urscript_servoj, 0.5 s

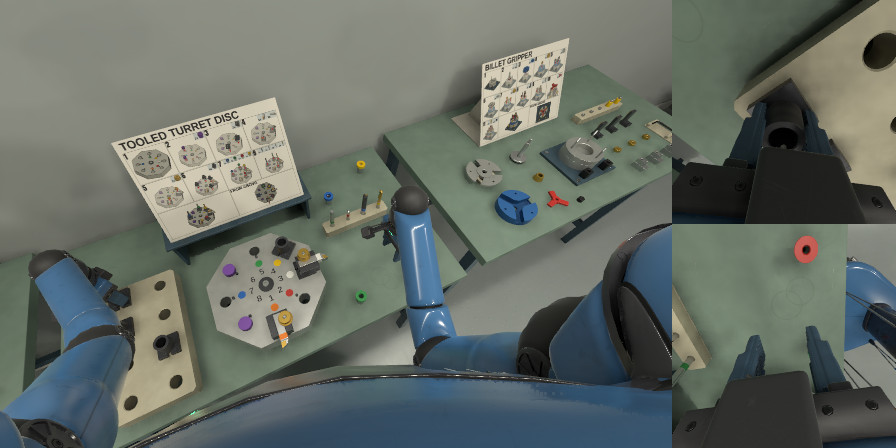R joints 5 2 110 0 -112 71, 438 -244 972, 0 0 -100, -97 -24 0, 46. L joints 39 31 51 0 -82 -71, 490 552 877, 0 0 -100, -52 -85 0, 38. Torso joints 807. Base. Head -11 58. Camera 98 -13 1718, 52 -10 -85, -20 -98 0
servoj([0.0787, 0.0361, 1.9238, -0.0019, -1.9562, 1.2456]) # right
rq_move(131) # right
servoj([0.6888, 0.5462, 0.8894, 0.0039, -1.4354, -1.2359]) # left
rq_move(153) # left
set_torso([0.807])
set_base([0.000, 0.000, 0.0000])
set_head([-0.1995, 1.0161])

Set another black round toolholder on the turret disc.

servoj([0.0816, 0.0352, 1.9240, -0.0008, -1.9552, 1.2430]) # right
servoj([0.6631, 0.4873, 1.2452, 0.0037, -1.7320, -1.2091]) # left
rq_move(182) # left
set_base([0.000, 0.000, 0.0001])
set_head([-0.1974, 1.0161])
